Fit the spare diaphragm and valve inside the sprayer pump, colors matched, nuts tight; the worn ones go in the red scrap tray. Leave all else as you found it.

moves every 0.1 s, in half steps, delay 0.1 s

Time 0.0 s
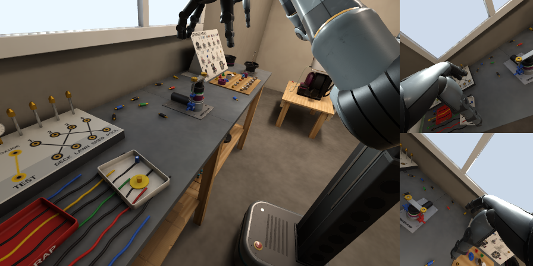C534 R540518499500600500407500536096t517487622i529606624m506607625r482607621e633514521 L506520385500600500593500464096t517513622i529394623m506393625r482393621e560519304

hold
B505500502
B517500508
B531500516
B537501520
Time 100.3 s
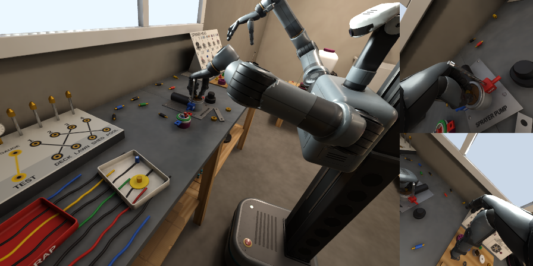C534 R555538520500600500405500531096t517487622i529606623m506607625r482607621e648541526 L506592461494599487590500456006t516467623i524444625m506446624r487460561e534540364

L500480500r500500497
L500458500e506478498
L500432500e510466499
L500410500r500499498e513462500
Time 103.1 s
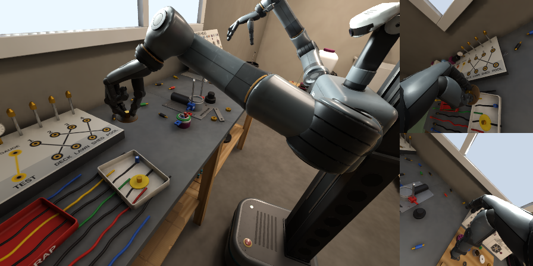C534 R555538520500600500405500531096t517487622i529606623m506607625r482607621e649541526 L457567357501599486600500506006t516467623i524444625m506446624r486457556e551537308

L458540409500488500500
L458538409500488500500
L456542409500488500500t502490498i499506498
L456544409498488501500t502488497i499507498m500504499
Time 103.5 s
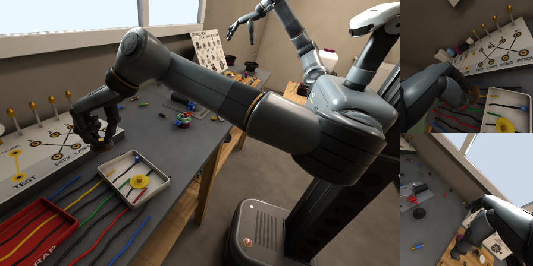C534 R555538520500600500405500531096t517487622i529606623m506607625r482607621e648541526 L447576337503599487599499515006t517467623i524444625m506446624r486457556e552539306

L459546411499488503500m500504498
L459546411501490502500i499508497
L459546411500492500500
L458546415498492501500e479520520
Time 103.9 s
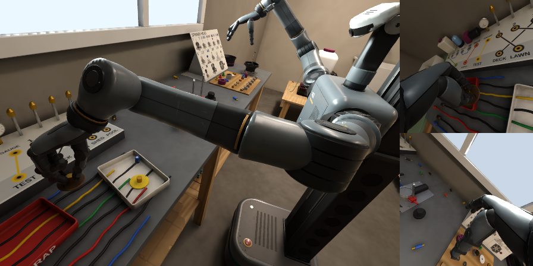C534 R555537520500600500405500531096t517487622i529606623m506607625r482607621e648541526 L438586317504599487597499523005t517467623i524444625m506446624r486457556e549544308

L464542428499492503500e479518520
L472536444499494503500e481520519
L483530463e486520513
L491522480e488512508
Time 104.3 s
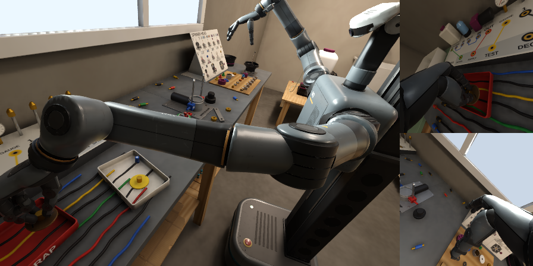C534 R555538520500600500405500531096t517487622i529606623m506607625r482607621e649541526 L432594304504599486596500527005t517467623i524444625m506446624r486457556e545549312

L497512492t502491497m500503498
L498502501t502493498i499506498m500502499
L500498500500498500500
Lt501492498
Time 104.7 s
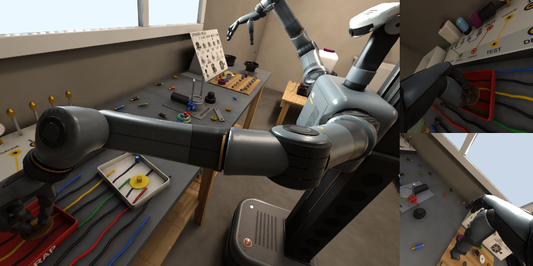C534 R555538520500600500405500531096t517487622i529606623m506607625r482607621e648541526 L432596303504599486596500527006t517467623i524444625m506446624r486457556e544549313

hold
hold
L499512503
L497524503
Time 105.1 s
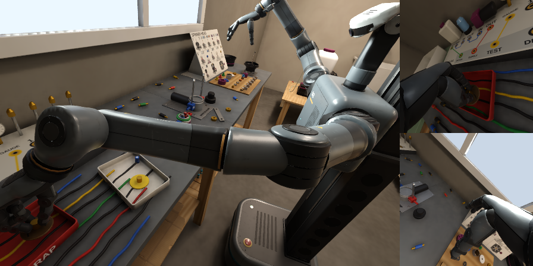C534 R555537520500600500405500531096t517487622i529606623m506607625r482607621e648541526 L431597303504599486596500528006t517467623i524444625m506446624r486457556e544550313

L497528503
L498526501
L500518500
L500512500
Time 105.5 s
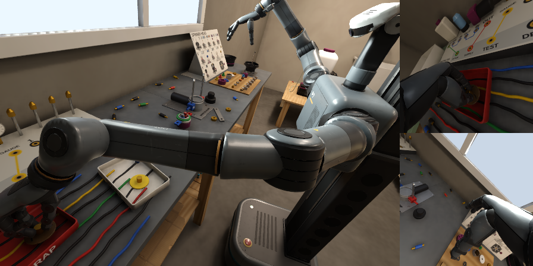C534 R555538520500600500405500531096t517487622i529606623m506607625r482607621e648541526 L431602304504599486596500528006t517467623i524444625m506446624r486457556e543552313

L500510500
L501508502
L500504500
hold
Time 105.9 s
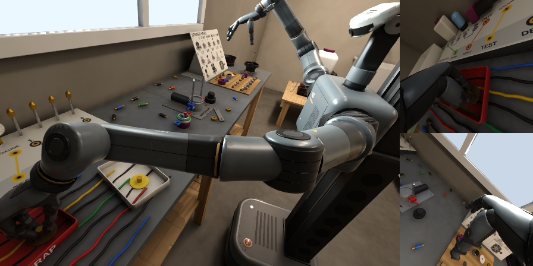C534 R555538520500600500405500531096t517487622i529606623m506607625r482607621e648541526 L431603304504599486596500528006t517467623i524444625m506446624r486457556e543552313

hold
Lt501494498i500505498m500501499
Lt500498500i500502500m500501500
Lt500501500i500499500m500499500
L500500500t500501500i500499500m500499500
Lt500502500i500498500m500498500
L500498500t500502500i500497500m500497500
L500482500t500505500i501492500m500492500r500501502
L503464503500502500500t500510500i501486499m500486500r500502506
L515452514t500511500i501487499m500485500r500503506
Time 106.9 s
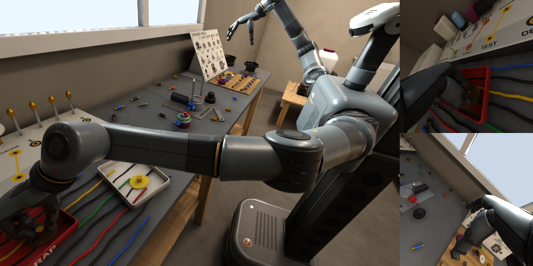C534 R555538520500600500405500531096t517487622i529606623m506607625r482607621e648541526 L431601304504599486596500527017t517472624i525438625m506440624r486457557e544551313

L529450530500504500500t500506500r500502507
L549456549500506500500r500501505
L566464562502506499500r500500504e549464453
L573474570502508499500
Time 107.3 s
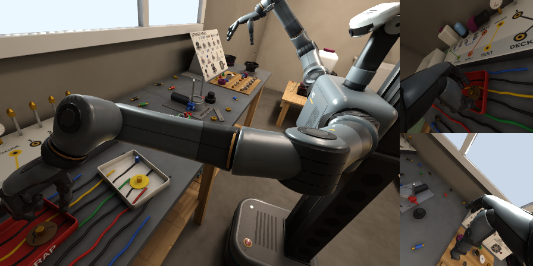C534 R555538520500600500405500531096t517487622i529606623m506607625r482607621e648541526 L439592312503599486597500524037t517480624i526427624m506427624r487460565e552544304

L574482574502510499500
L575492576501510497500
L575498576499510498500
L574506574499508498500
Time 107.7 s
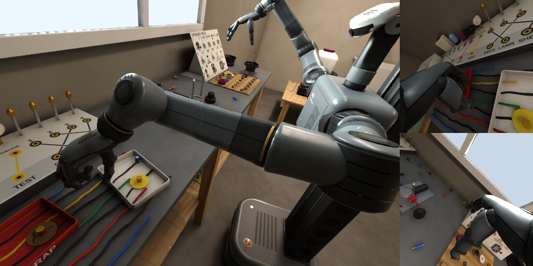C534 R555538520500600500405500531096t517487622i529606623m506607625r482607621e648541526 L455588328502599486599501517037t517480624i526427624m506427624r487460566e561541297

L570512569501508497500
L557520556
L542526541501504497500
L522528522
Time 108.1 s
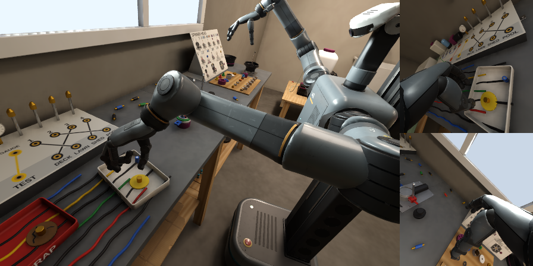C534 R555538520500600500405500531096t517487622i529606623m506607625r482607621e648541526 L469591341501599486599500512037t517480624i526427624m506427624r487460566e565540295

L507528508
L503518501
L500506500
hold
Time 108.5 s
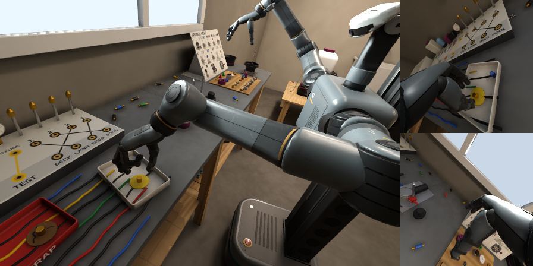C534 R555538520500600500405500531096t517487622i529606623m506607625r482607621e648541526 L470596343502599486599500512037t517480624i526427624m506427624r487460566e565541295

hold
hold
L499518498501500502500t500494500i500504500m500504500
L501534497
L502540499i500504500m500504500
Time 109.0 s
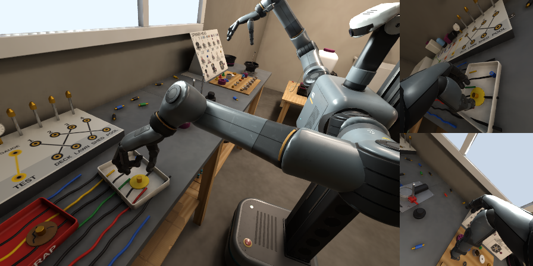C534 R555538520500600500405500531096t517487622i529606623m506607625r482607621e648541526 L470598343501599486599500512032t517477624i526429624m506429624r487460566e565542294

L500534500t500495500i500504500m500504500
L500520500t500496500i500504500m500504500
L500506500t500496500i500504500m500504500
Lt500496500i500504500m500504500
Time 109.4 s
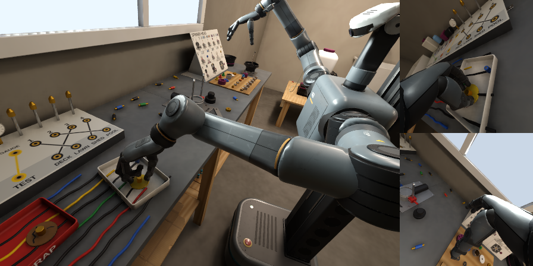C534 R555538520500600500405500531096t517487622i529606623m506607625r482607621e648541526 L470604343501599486599500512022t517471624i525434624m506434624r487460566e565543294

Lt500495500i500504500m500504500
Lt500495500i500504500m500504500
Lt500495500i500504500m500504500
Lt500495500i500504500m500504500
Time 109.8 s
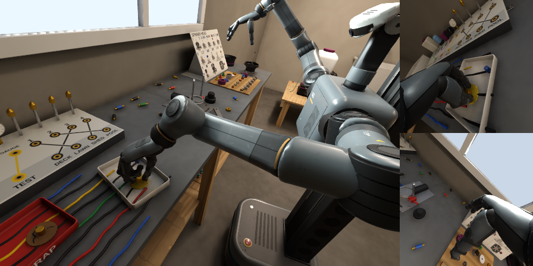C534 R555538520500600500405500531096t517487622i529606623m506607625r482607621e648541526 L470604343501599486599501512012t517466624i525438624m506438624r487460566e565543294

Lt500495500i500504500m500504500
Lt500500499i500504500m500499500
Lt500496499i500501500m500501500
Lt501491497i500502499m500503498r500500499
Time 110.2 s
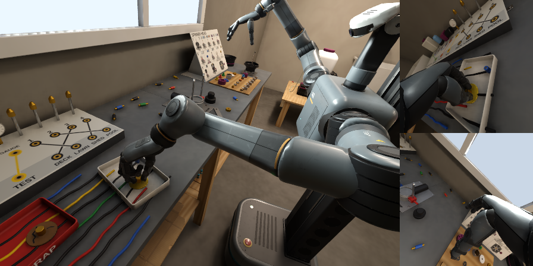C534 R555538520500600500405500531096t517487622i529606623m506607625r482607621e648541526 L470604343501599486599501512008t516465624i525442625m506440625r487460566e565543294

Lt501488496i500503498m500506497r500500497
Lt501491497m500505498
Lr500500497
Lr500500497
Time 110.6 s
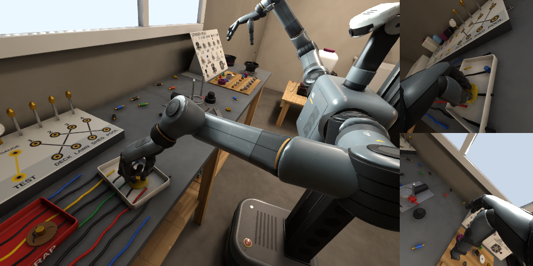C534 R555538520500600500405500531096t517487622i529606623m506607625r482607621e648541526 L470604343501599486599500512006t517463623i525441624m506440624r487460564e565543294

hold
L501496502t501492498m500505498r500500497
L503484508t501491498i500504499r500500497
L506470517
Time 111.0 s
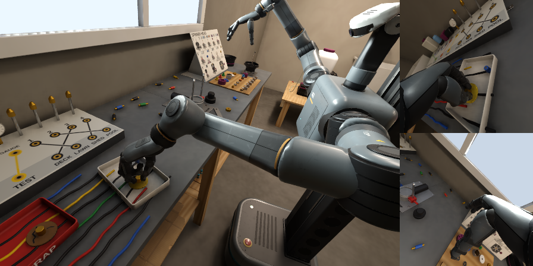C534 R555538520500600500405500531096t517487622i529606623m506607625r482607621e648541526 L470603343501599486599500512006t517463623i525441624m506440624r487460560e565543295

L513454538500504500500t501491497r500499498e494484508
L518444559500506500500m500506498r500499498
L522438577500508500500t501491497
L525440585500510500500t501490497i500505499r500499499
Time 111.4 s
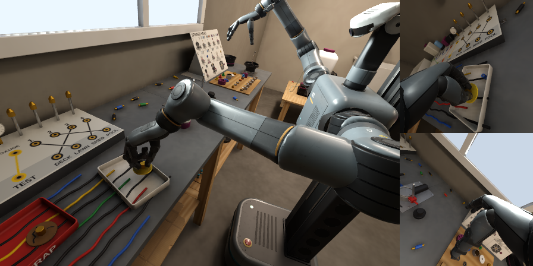C534 R555537520500600500405500531096t517487622i529606623m506607625r482607621e649540526 L473593353500599486600501509005t517462623i525441624m506440625r487459558e562540297

L528440588500512500500
L528442588499512498500m500506497r500498499
L529444590500514500500e468482536
L527446590500514500500e468480541
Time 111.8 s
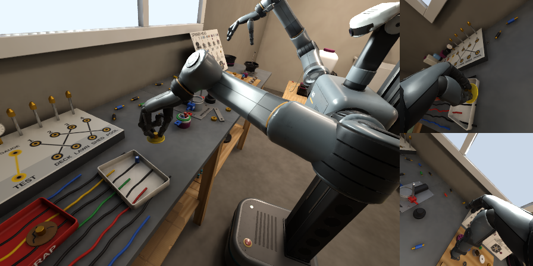C534 R555537520500600500405500531096t517487622i529606623m506607625r482607621e649541526 L479580372499599486600501500005t517463624i525442625m506440625r486457556e556537304

L527448590500514500500t501489496e466482543
L527450592502514499500i500505498e466482548
L530452593502514499500
L530454593500516500500
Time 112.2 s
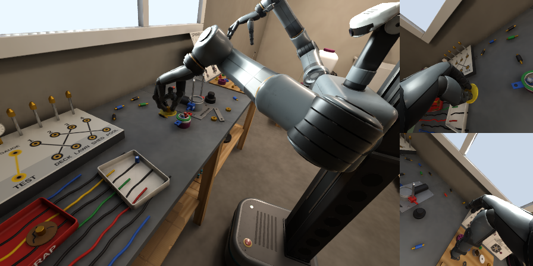C534 R555538520500600500405500531096t517487622i529606623m506607625r482607621e649540526 L486569392498599487599501489005t517462623i525442624m506440624r486457556e548533314

L531458595500516500500
L529458596500516500500
L529462596500514500500e478476571
L529464598500514500500e483476574
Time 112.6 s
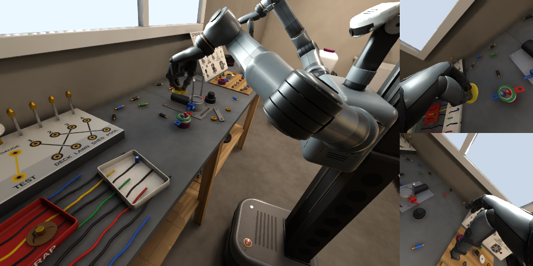C534 R555538520500600500405500531096t517487622i529606623m506607625r482607621e649541526 L492560413497599486597500477005t517462623i525442624m506440624r486457556e542529329

L532470599500514500500e484480577
L533474601502514499500e487484579
L533482601503514501500e491488579
L533492601501514502500e494492582
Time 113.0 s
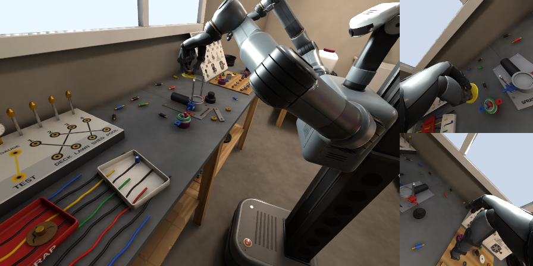C534 R555538520500600500405500531096t517487622i529606623m506607625r482607621e648541526 L499553435496599487594500467005t517462623i525442624m506440624r486457556e539525347

L529512598500512500500e496500582
L527528592502510499500e499506572
L523552573502510499500
L517572549503508501500
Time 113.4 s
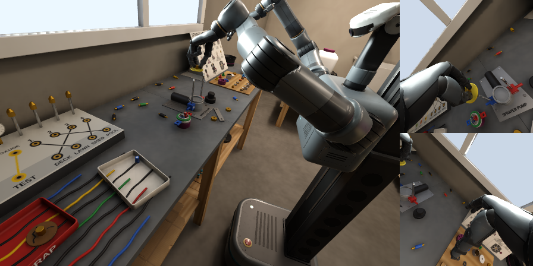C534 R555538520500600500405500531096t517487622i529606623m506607625r482607621e648541526 L505557456494599487591500459005t517462623i525442624m506440624r486457556e538527362

L508592525501506502500
L503600509
L501594502502502499500e486534496
L499578498
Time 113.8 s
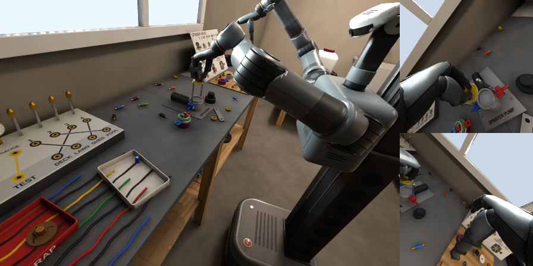C534 R555538520500600500405500531096t517487622i529606623m506607625r482607621e648541526 L507577461493599487590500456005t517462623i525442624m506441624r486457556e535535364

L501556497
L502538499
L500518500
hold
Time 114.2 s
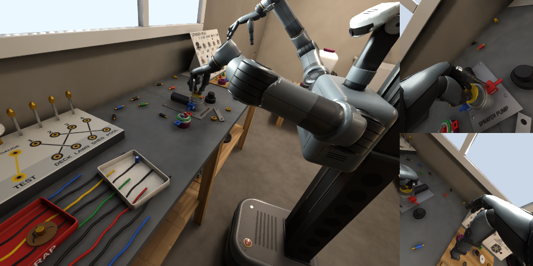C534 R555538520500600500405500531096t517487622i529606623m506607625r482607621e649540526 L507589461493599488589501455005t517462623i525442624m506441624r486457556e534539363

hold
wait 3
L504500499
L506504498
L503506497
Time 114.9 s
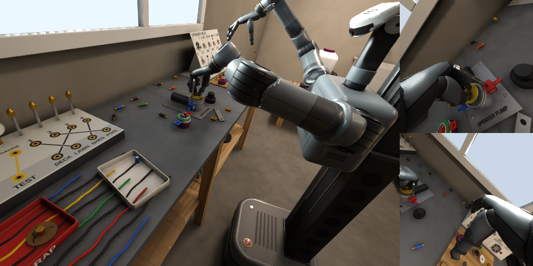C534 R555538520500600500405500531096t517487622i529606623m506607625r482607621e649540526 L507589461493599488589501455005t517462623i525442624m506441624r486457556e534539363

L501506497
L500508500
L500510500
L500508500
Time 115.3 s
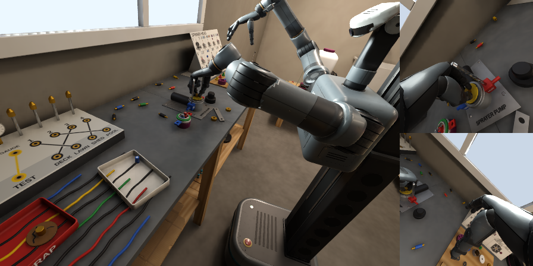C534 R555538520500600500405500531096t517487622i529606623m506607625r482607621e649540526 L507591461493599488589501455005t517462623i525442624m506441624r486457556e534540363

L500506500
L500504500
L502504499
hold
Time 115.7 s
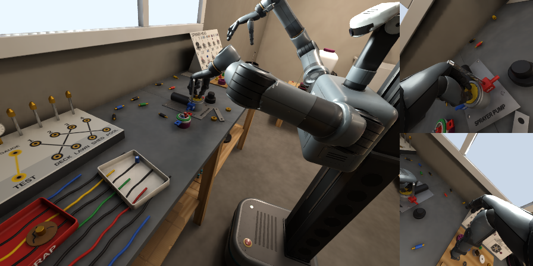C534 R555538520500600500405500531096t517487622i529606623m506607625r482607621e649540526 L507592461493599488589501455005t517462623i525442624m506441624r486457556e534540363

L500502500
hold
hold
hold
L500498500t500495498i500502499m500503498
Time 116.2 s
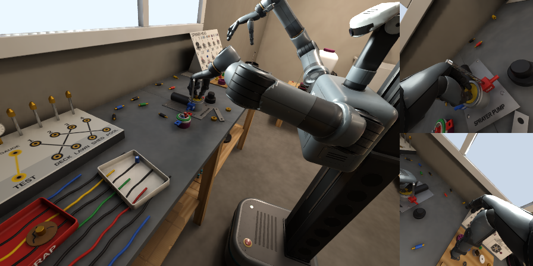C534 R555538520500600500405500531096t517487622i529606623m506607625r482607621e649540526 L507592461493599488589501455005t517462623i525442624m506441624r486457556e534541363

Lt500499500i500501500m500501500
Lt500501500i500499500m500499500
Lt500501500i500498500m500498500
Lt500502500i500497500m500498500
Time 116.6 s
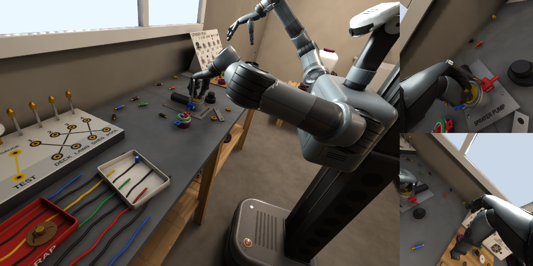C534 R555538520500600500405500531096t517487622i529606623m506607625r482607621e649540526 L507592461493599488589501455009t516464624i525441624m506439624r486457556e534540363

L502496499t500502500i500497500m500497500
L500480500t500510500i501491500m500492500r500502504
L499462498t500515500i501487500m500487500r500501505
L499444498t500518500i502483500m500483500r500501505e509470501
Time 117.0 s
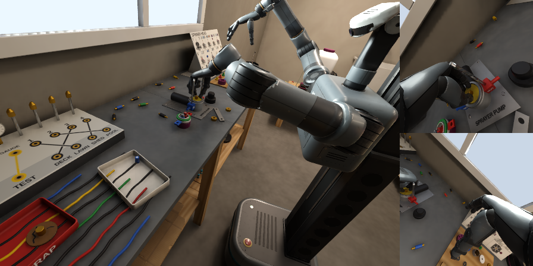C534 R555538520500600500405500531096t517487622i529606623m506607625r482607621e649540526 L507588461493599488589501455025t516473624i525432624m506431624r487458559e534539363

L499432496t500519500i502482500m500482500r500501506
L495438487t500519500i502482500m500482500
L490454472t500519500i502482500m500482500r500501504
L479474446t500515500i501487500m500487500
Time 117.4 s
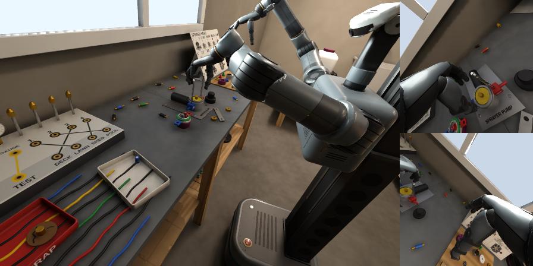C534 R555538520500600500405500531096t517487622i529606623m506607625r482607621e648541526 L506576458493599488589501455071t516496624i528409625m506408625r487459565e535533360

L471490423m500494500
L466508408497500499500m500498500r500500501e503500416
L466520406
L467532410
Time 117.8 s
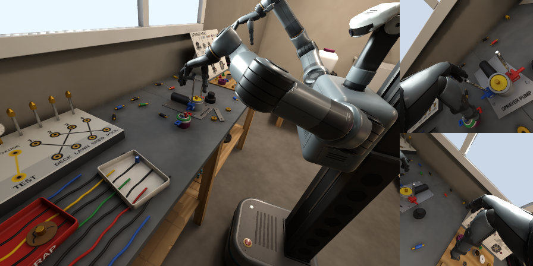C534 R555537520500600500405500531096t517487622i529606623m506607625r482607621e648541526 L500576439494599488589500455087t516505624i528402625m506402625r487459567e536534343

L468540414
L476546430
L482546449
L491540474
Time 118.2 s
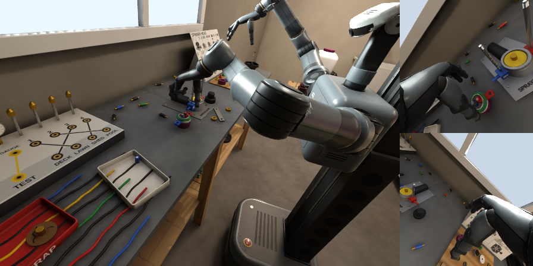C534 R555537520500600500405500531096t517487622i529606623m506607625r482607621e648541526 L494586424494599488589500455087t516505624i528402625m506402625r487459567e538539329

L497530492
L500516500
L500506500
hold
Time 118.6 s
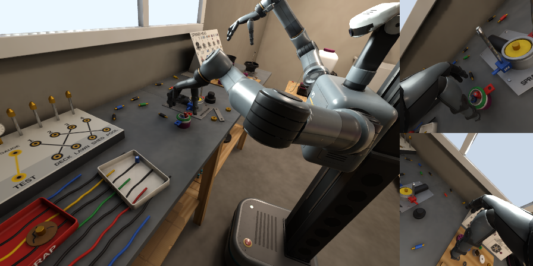C534 R555538520500600500405500531096t517487622i529606623m506607625r482607621e648541526 L493590423494599487589500455087t516505624i528402625m506402625r487459567e538541328

hold
L500498500
hold
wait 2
L506518498t501496500i499505500m500504500e501500497
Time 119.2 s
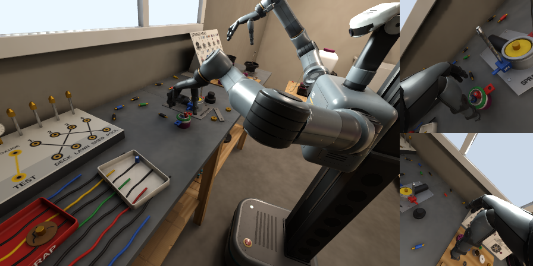C534 R555538520500600500405500531096t517487622i529606623m506607625r482607621e648541526 L493590423494599487589500455087t516505624i528402625m506402625r487459567e538541328

L508536497
L506544498i500505500m500505500
L504544499t500497500i500505500m500505500
L502540499t500497500i499505500m500505500
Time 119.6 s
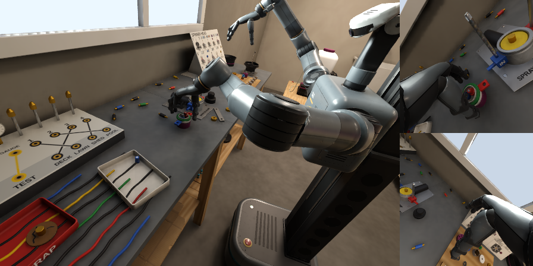C534 R555538520500600500405500531096t517487622i529606623m506607625r482607621e648541526 L495599422494599487589500455077t517500624i528408625m506407625r487459567e538544327

L500534500i499505500m500505500
L500518500t500497500i499505500m500505500
Lt500497500i499505500m500505500
L500500500i500505500m500505500
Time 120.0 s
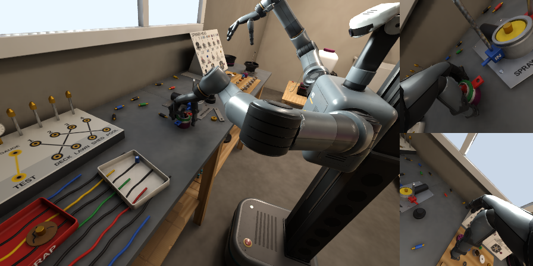C534 R555538520500600500405500531096t517487622i529606623m506607625r482607621e648541526 L495603422494599487589500455066t517497624i527415625m506413625r487459567e537546327

Lt500497500i500505500m500505500
Li500505500m500505500
Lt500497500i500505500m500505500
Lt500497500i500505500m500505500
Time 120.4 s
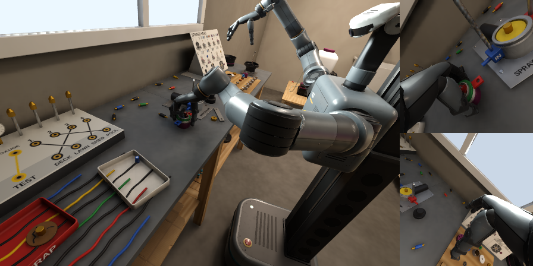C534 R555538520500600500405500531096t517487622i529606623m506607625r482607621e648541526 L494603422494599487589500455058t517494624i526421625m506419625r487459567e537546327

Li500505500m500505500
Lt499497500i500505500m500506500
Lt499500500i500501500m500501500
Lt500492500i500502500m500503499r500500499
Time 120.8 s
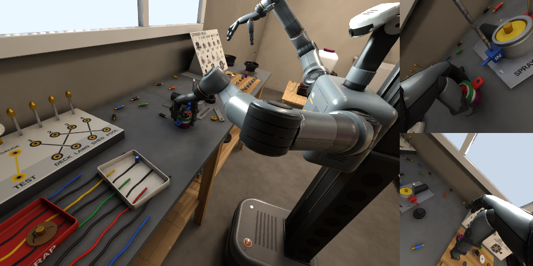C534 R555538520500600500405500531096t517487622i529606623m506607625r482607621e648541526 L495603422494599487589500455053t517494624i526425625m506424625r487459567e537546327

Lt501484499i500505499m500505498r500500497
Lt502480498i499508498m500508497
Lr500500497
Lt501481498i499511499m500511498r500500497
Li499511499m500511498r500500497
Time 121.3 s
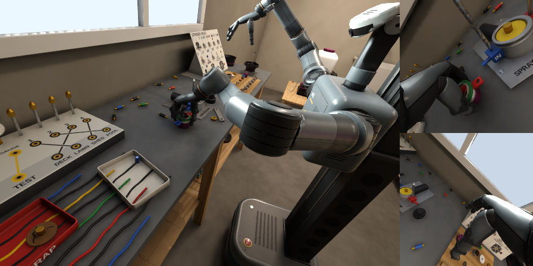C534 R555538520500600500405500531096t517487622i529606623m506607625r482607621e648541526 L495603422494599487589500455051t517491624i526424624m506423624r487459563e537546327

Lr500500497
Lr500500497
L500490500
L500472500t501480498r500499497
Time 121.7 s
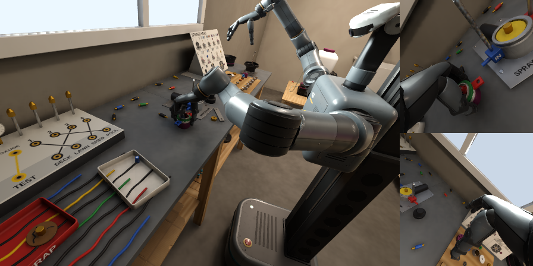C534 R555538520500600500405500531096t517487622i529606623m506607625r482607621e648541526 L494603422494599487589500455050t517491624i526425625m506424625r487459559e537546327

L501448502
L501426504e508464504
L504410511r500499499e508456510
L505402521
